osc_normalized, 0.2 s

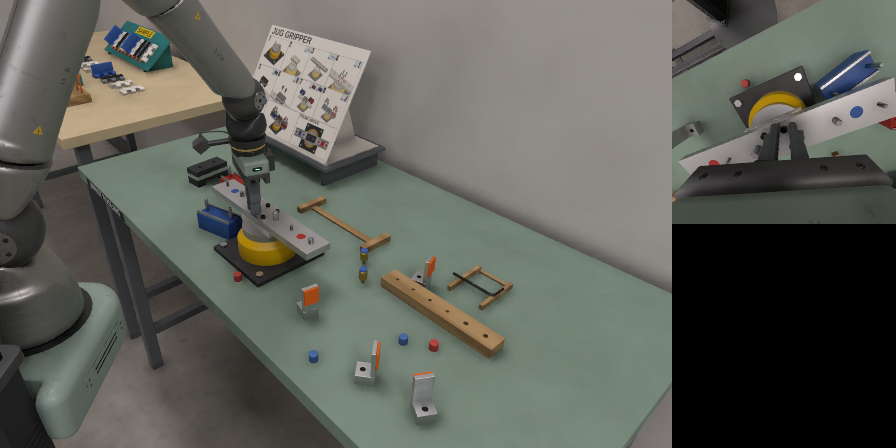R 362 -284 915, 0 0 -100, 91 41 0, 13. Base. Camera -528 -466 1433, 85 2 -53, 2 -100 0

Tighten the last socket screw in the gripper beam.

[0.000, 0.000, 0.002, -0.002, 0.001, 0.148, 0.99, 0.000, 0.000, 0.000]
